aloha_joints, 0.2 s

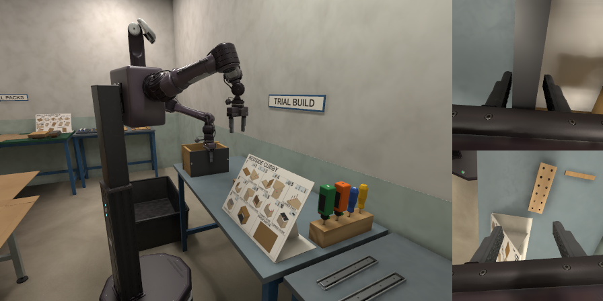R joints 130 58 -127 112 -81 18 50, 445 -294 365, 0 0 -100, 100 -1 0, 70. L joints 70 16 -95 67 -71 -13 124, 517 65 109, 0 -3 -100, 26 96 -3, 44. Torso joints 880. Base. Camera -373 -1185 556, 62 75 -24, 77 -64 0
[1.222, 0.287, -1.651, 1.168, -1.247, -0.224, 2.157, 0.40, 2.277, 1.004, -2.218, 1.957, -1.407, 0.317, 0.867, 0.63, 0.880, 0.000, 0.000, 0.000]

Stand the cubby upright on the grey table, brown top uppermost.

[1.231, 0.297, -1.643, 1.192, -1.261, -0.224, 2.170, 0.40, 2.278, 1.006, -2.218, 1.958, -1.409, 0.317, 0.867, 0.63, 0.880, 0.000, 0.000, 0.000]
